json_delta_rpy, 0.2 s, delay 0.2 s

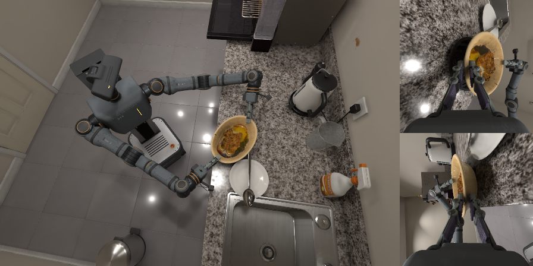R 623 236 64, -9 96 -28, 5 -28 -96, 12. L 557 517 62, 59 -56 -59, 14 -65 75, 11. Camera 777 69 987, -32 19 -93, 60 80 -5

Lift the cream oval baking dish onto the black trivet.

{"right": {"grip": 0.00}, "left": {"position": {"x": -0.1, "y": 0.0, "z": 0.0}, "grip": 0.00}}
